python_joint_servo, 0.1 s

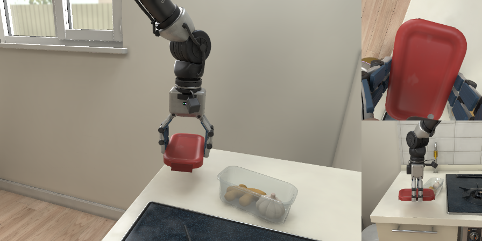R joints -9 46 85 4 46 -49, 583 96 82, 4 5 -100, 82 -57 0, 97. Torso joints 74. Camera 294 -401 327, 46 84 -28, 88 -47 4
arm.servo_j([-0.150, 0.803, 1.490, 0.063, 0.802, -0.856])
arm.gripper.move(0.097)
torso.move(0.074)

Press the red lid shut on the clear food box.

arm.servo_j([-0.097, 0.770, 1.443, 0.050, 0.871, -1.064])
arm.gripper.move(0.087)
